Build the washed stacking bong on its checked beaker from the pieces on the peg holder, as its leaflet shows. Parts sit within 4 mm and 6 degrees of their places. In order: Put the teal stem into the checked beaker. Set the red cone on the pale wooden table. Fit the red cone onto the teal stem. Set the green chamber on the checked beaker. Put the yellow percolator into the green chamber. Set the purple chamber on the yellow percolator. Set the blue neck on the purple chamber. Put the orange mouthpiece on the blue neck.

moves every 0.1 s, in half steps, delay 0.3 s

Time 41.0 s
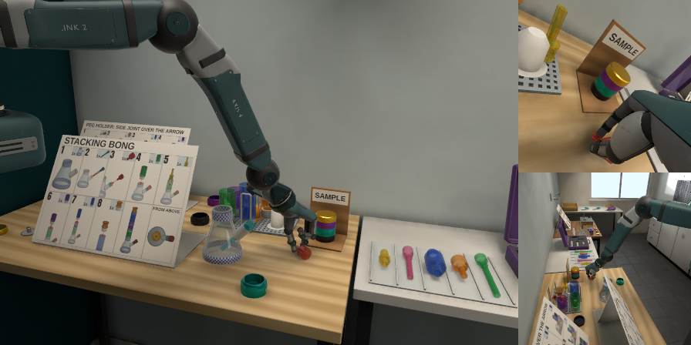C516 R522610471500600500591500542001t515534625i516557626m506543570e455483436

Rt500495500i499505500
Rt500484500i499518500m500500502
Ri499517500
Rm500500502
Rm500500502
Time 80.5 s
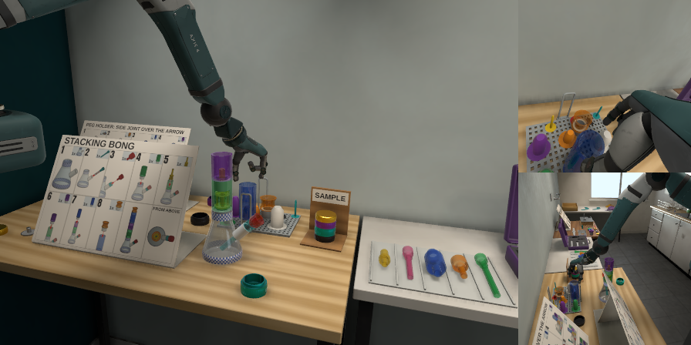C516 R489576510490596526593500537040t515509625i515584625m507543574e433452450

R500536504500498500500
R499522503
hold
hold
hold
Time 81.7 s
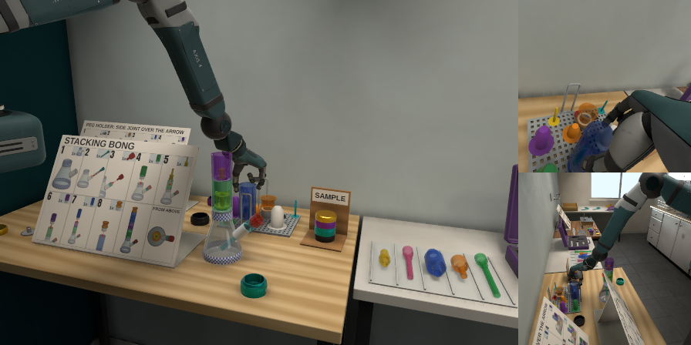C516 R489584511489596525592500538031t515514625i515577625m507543574e436459453

Rt500505499i500495499m500500499
Rt501510499i501491499m500500497
Rt501512499i501489498
R500488500m500500497
R500468500t500513499i501488498m500500497
R500446500m500500497
R499430498m500500497
R500422500502500499500
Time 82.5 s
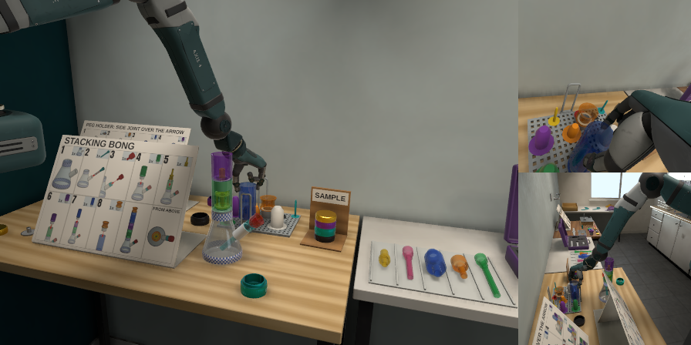C516 R489583511489596525592500538029t515515624i515575625m507544570e435457452

R499420503503500497500m500500497
R495416509510500493500
R489408516519502488500
R486402519525502483500m500501498
R483398516529502481500
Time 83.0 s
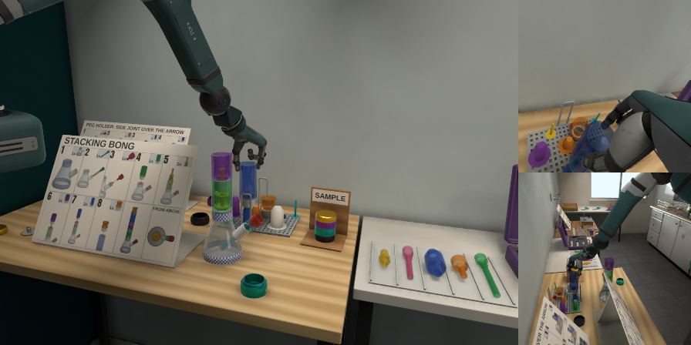C516 R489564511491596527592498538028t515516625i515575625m507544566e429443447

R478400501521500484500
R474404476507498491500
R471416449488496498500
R471432428477496508500
R471448414469496514500
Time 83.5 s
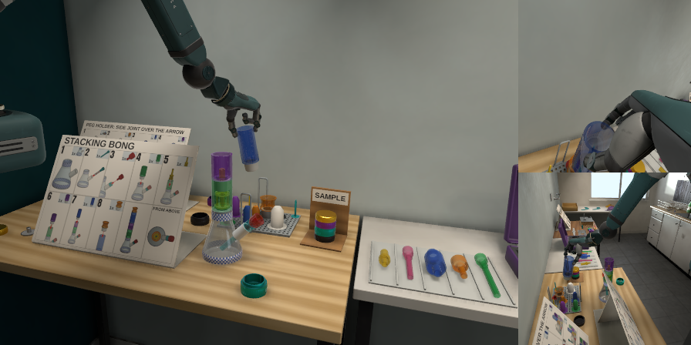C516 R485539514505589545591477535029t515516625i515575625m507545564e418429438

R475456408467496514500
R477458403471498513500
R482456399476502510500
R485460402484504507500
R490464406489508505500
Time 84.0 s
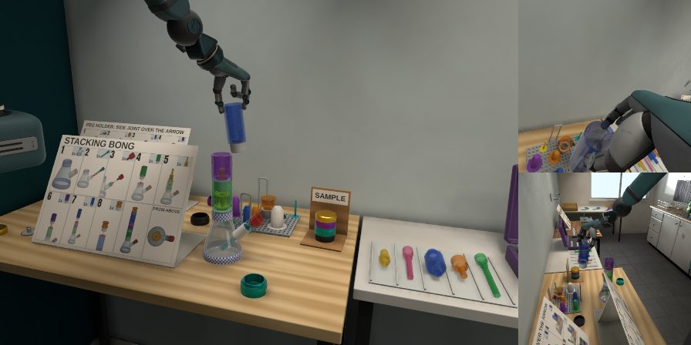C516 R478524494497597525591492541029t515516625i515575625m507545564e404416422

R492480423492508501500
R497500447496506500500
R501512471
R503510488
R502502495498500501500
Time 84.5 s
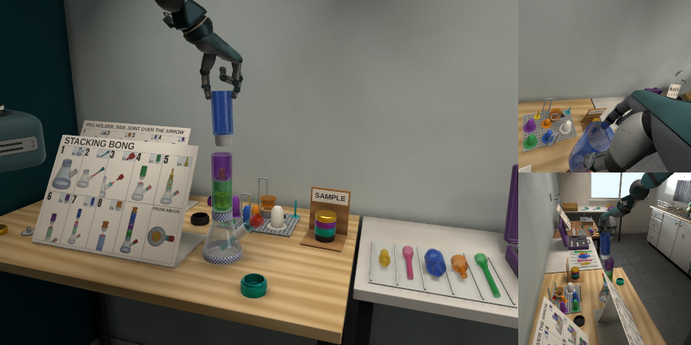C516 R474516473494599516593500537029t515516625i515575625m507545564e394411411

hold
hold
R502502499498498501500
R502504499496496500500
R501504497496496500500
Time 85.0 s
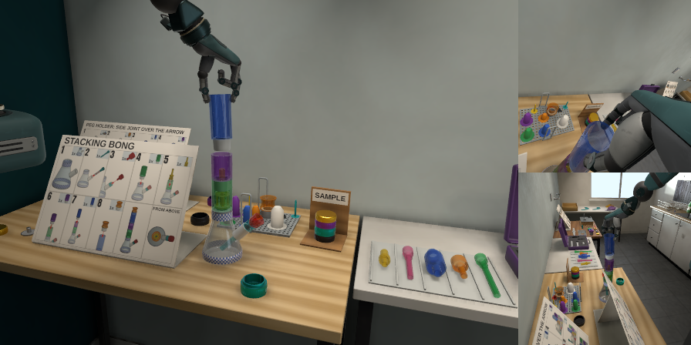C516 R474517469494599515593500536029t515516625i515575625m507545564e393411410

R499504498
R499506498498498501500
R500506500
R501504502
hold
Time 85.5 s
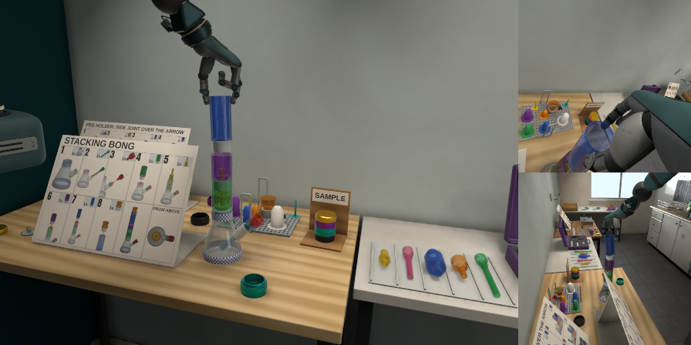C516 R474519468494599512593501538029t515516625i515575625m507545564e394411411

R498500505t502512498m500500499
R497500508500498500500
R498504505
R498508501500500500500
R501512493505508502500
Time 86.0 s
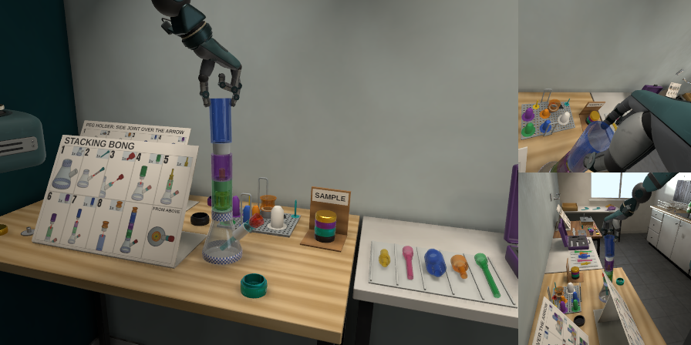C516 R474520469493599512592502539029t515516625i515575625m507545563e395411411

R503514488510516502500
R504516485512518502500
R504518485510518502500
R505518487508516503500
R502516490506512504500
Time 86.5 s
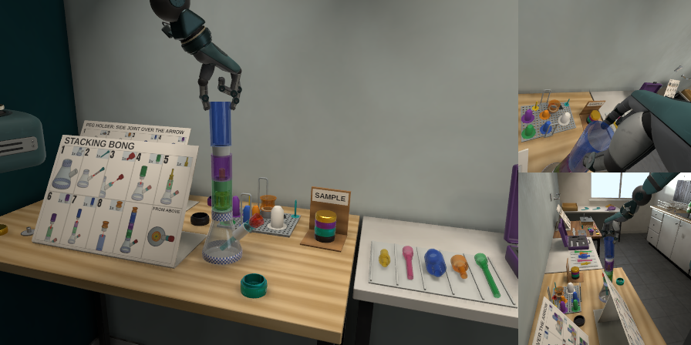C516 R474522469493599515594501534029t516516624i515575625m507545563e396412412

hold
R501502497
hold
hold
Rt500509499i501491499
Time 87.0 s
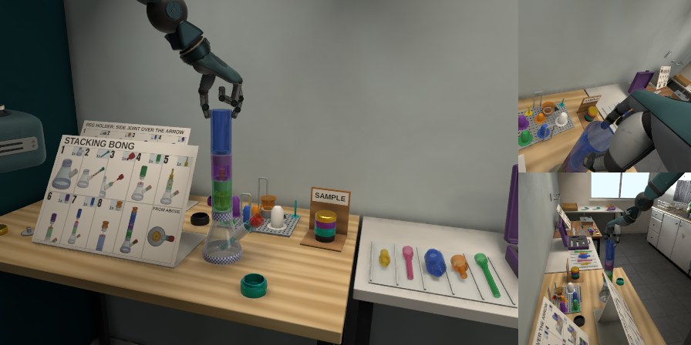C516 R475526466493597522597502523029t516516624i515575625m507545563e398412413

Rt500503500i500497500
Rt500499500i500501500
Rt500497500i500503500
Rt500495500i500505500
Rt500492500i500509500m500499505
Rt499494500i500507500m500498507
Rt499497500m500499509
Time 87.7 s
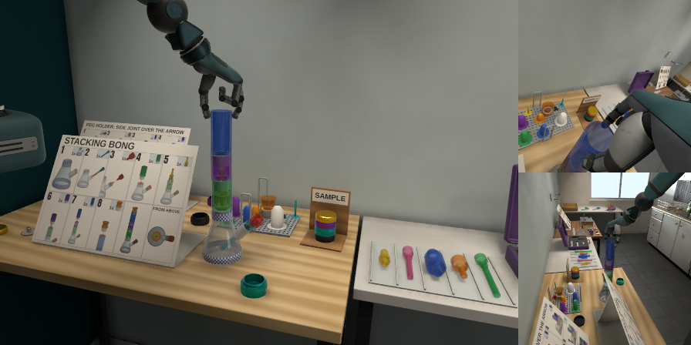C516 R475526466493597522597502523033t516513625i515577625m507545563e398412413

hold
R498498501t500501500m500501504
R498494501
R501480502m500500502
R501468508499498498500
